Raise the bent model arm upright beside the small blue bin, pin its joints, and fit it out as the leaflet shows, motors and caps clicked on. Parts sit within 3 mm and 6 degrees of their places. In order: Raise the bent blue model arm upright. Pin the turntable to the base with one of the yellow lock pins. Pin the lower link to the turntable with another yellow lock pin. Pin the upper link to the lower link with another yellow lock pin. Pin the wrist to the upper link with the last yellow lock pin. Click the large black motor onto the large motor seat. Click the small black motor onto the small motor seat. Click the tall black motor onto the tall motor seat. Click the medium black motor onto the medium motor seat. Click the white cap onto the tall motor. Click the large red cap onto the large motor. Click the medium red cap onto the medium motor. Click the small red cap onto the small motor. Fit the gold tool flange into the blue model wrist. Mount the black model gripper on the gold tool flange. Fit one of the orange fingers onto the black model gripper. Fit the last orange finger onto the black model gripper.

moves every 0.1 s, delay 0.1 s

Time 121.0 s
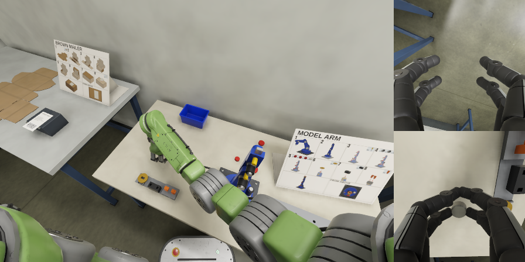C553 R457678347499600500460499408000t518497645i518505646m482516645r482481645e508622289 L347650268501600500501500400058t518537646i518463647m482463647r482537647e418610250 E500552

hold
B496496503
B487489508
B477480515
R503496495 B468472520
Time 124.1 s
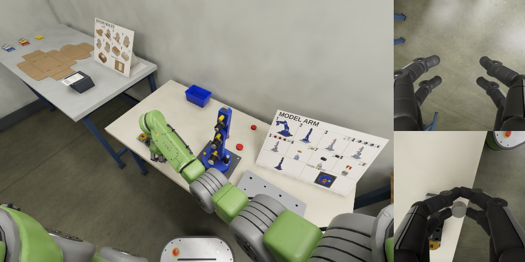C553 R457678347499600499460499408000t518497645i518505646m482516645r482481645e508622289 L347650268500600500501500400058t518537646i518463647m482463647r482537647e418610250 E500552

hold
hold
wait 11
R514497493505501500500
R530494487511503501500
R545492479516504501500
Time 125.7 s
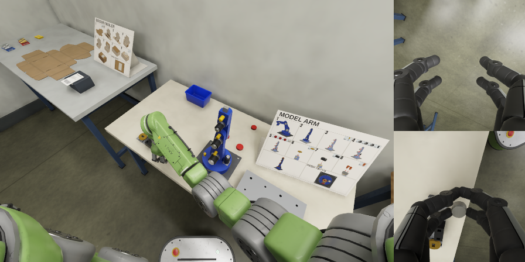C553 R461677345499600504459503409000t518497645i518505646m482516645r482481645e510624286 L347650268501600500501500400058t518537646i518463647m482463647r482537647e418610250 E500552

R555490473519505501500
R560490469519506501500
R560490468517506500500
R558491469514506500500
R558492470511505501500
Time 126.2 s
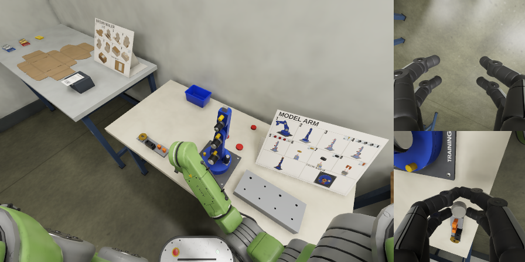C553 R489672333498593535450530418000t518497645i518505646m482516645r482481645e533643259 L347650269501600500501500400058t518537646i518463647m482463647r482537647e418610250 E500552

R560492473506505502500
R562490480501505502500
R562489496492504502500
R559488513484503502500
R550488529480502501500
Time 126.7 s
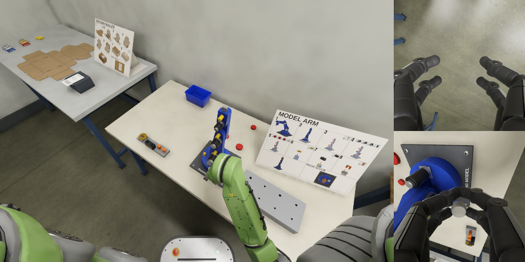C553 R520667325496593536443527423000t518497645i518505646m482516645r482481645e549645238 L346650269501600500501500400058t518537646i518463647m482463647r482537647e417610251 E500552

R539489539480501501500
R529492540482500501500
R523496533486500501500
R514504518492500500500
R507510505
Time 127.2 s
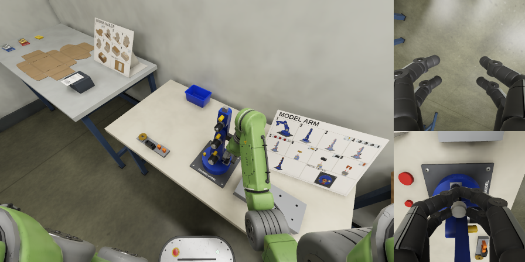C553 R536664341493600505442500418000t518497645i518505646m482516645r482481645e545633265 L346650268501600500501500400058t518537646i518463647m482463647r482537647e417610250 E500552

R501508499
hold
R500500499
hold
hold
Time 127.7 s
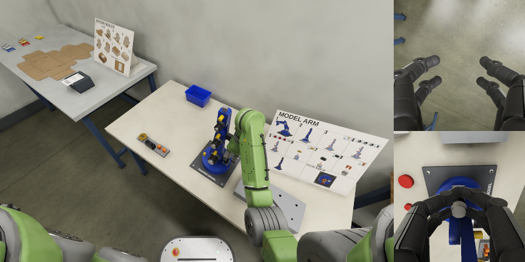C553 R537667341494600504442500419000t518497645i518505646m482516645r482481645e545634268 L346650268501600500501500400058t518537646i518463647m482463647r482537647e417610250 E500552

R501501500
R501503500
R501504500
R500504501500500500500e500499501
R500504500e500497500
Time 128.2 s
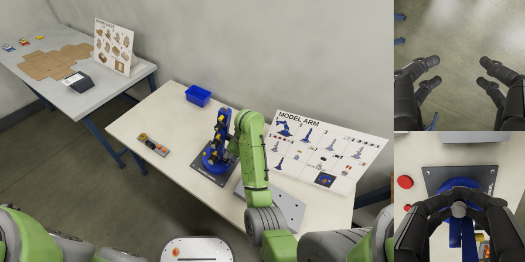C553 R537668342494600504442500419000t518497645i518505646m482516645r482481645e545635268 L346650268501600500501500400058t518537646i518463647m482463647r482537647e417610250 E500552

R501504499e500498499
R501505499500500500500
R501505499
R501504500
R501506499m500455470
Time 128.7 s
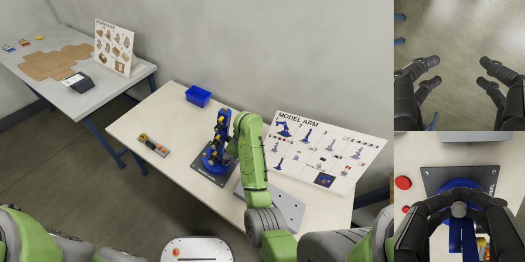C553 R537671342494600504442500418000t518497645i518505646m482517645r482482645e545635267 L346651268500600500501500400058t518537646i518463647m482463647r482537647e418611250 E500552

R501507499
R501509499
hold
R501508499r500544472
hold
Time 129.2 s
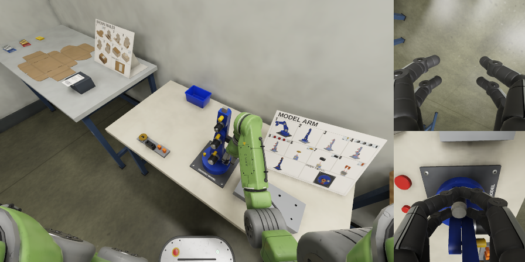C553 R537672343493600505442501418000t518497645i518505646m482517645r482482645e545636268 L346651269500600500501500400058t518537646i518463647m482463647r482537647e418611251 E500552

hold
R501504499
R501501499t500523484i500465473m500461477r500538478
Rt500502496i500489491m500482492r500519493
Rt500482501i500515500m500505500r500497500
R501502499t500477502i500522502m500510501r500490502
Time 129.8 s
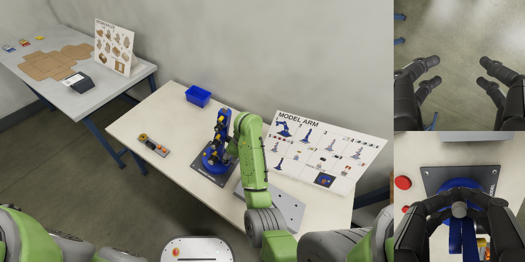C553 R537672342494600505442500419000t518494644i518505644m482518646r482482645e545636267 L346651269501600500501500400058t518537646i518463647m482463647r482537647e418610250 E500552

Ri500522503m500511501r500489501
Rm500509501r500491501
Rm500503500r500497500
Rr500501500
Rm500499500
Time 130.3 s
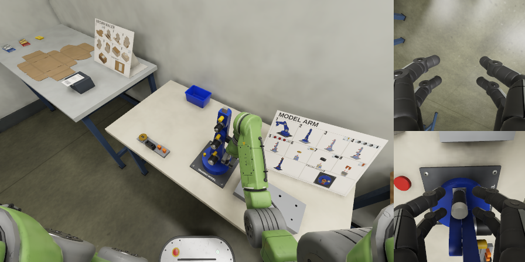C553 R537672342494600504442500419040t518472647i518527646m482529646r482471646e545636267 L346651268501600500501500400058t518537646i518463647m482463647r482537647e418610250 E500552

hold
hold
R503491499t500494500i500506500m500505500r500494500
R508483497500499500500m500506500
R525487495498498499500
R541498496497499497500r500497500
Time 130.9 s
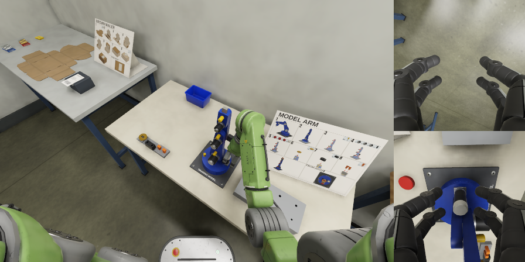C553 R539668341494600504443500418049t518467647i518532646m482532646r482468646e546634267 L346651268501600500501500400058t518537646i518463647m482463647r482537647e418610250 E500552

R538510515497508497500
R526518536498517498500i500501500
R514521549499523499500
R507521552500525499500
R504520553500526498500
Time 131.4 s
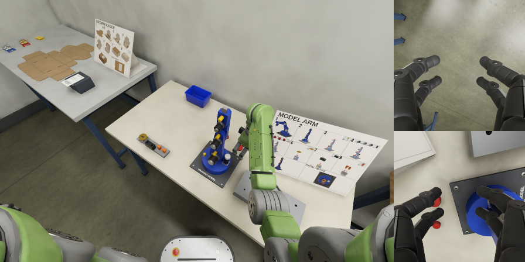C553 R553676356498600499425498434052t518466647i518534646m482534646r482466646e549633279 L346651268500600500501500400058t518537646i518463647m482463647r482537647e417610250 E500552

R503518550501525498500
R502515542502521499500
R502511531502516500500
R501506518502509500500
hold
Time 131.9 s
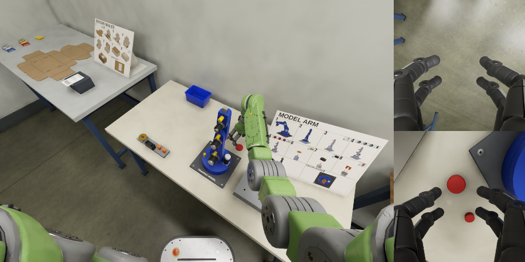C553 R555684377499600498406499465052t518466647i518534646m482534646r482466646e551625300 L346651268500600500501500400058t518537646i518463647m482463647r482537647e417610250 E500552

hold
hold
R500509500
R501518501501501500500
R502523500501501500500
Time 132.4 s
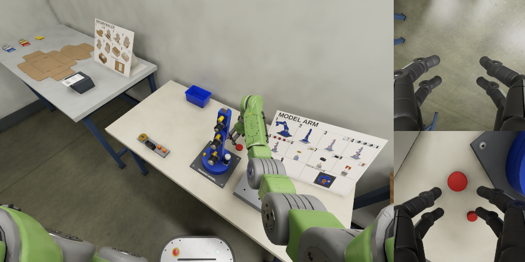C553 R555687378499600499406499466052t518466647i518534646m482534646r482466646e551624301 L346651268500600500501500400058t518537646i518463647m482463647r482537647e418610250 E500552

R502522500
R501518500
R501514500
R501508499501500500500
hold
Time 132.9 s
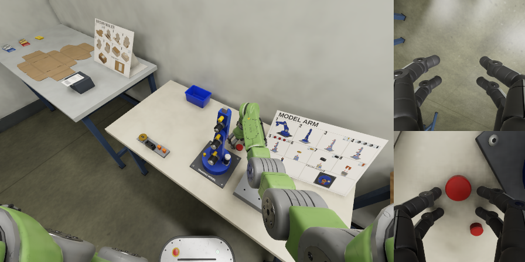C553 R556697379500600500406500467052t518466647i518534646m482534646r482466646e551624302 L346651268500600500501500400058t518537646i518463647m482463647r482537647e417610250 E500552

hold
hold
R501501499t500505500i500495500m500495500r500505500
R501503499
Rt500505500i500495500r500505500
Rt500505500i500495500m500495500r500505500
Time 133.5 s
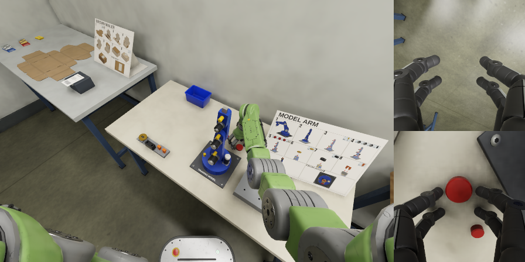C553 R556698379500600501406500467045t518470647i518531646m482531646r482469647e551625302 L346651268500600500501500400058t518537646i518463647m482463647r482537647e417610250 E500552

Rt500505500i500495500m500495500r500505500
Rt500505500i500495500r500505500
Rt500501500i500500501m500496500r500505500
Rm500496500r500505500
Rm500496500r500505500
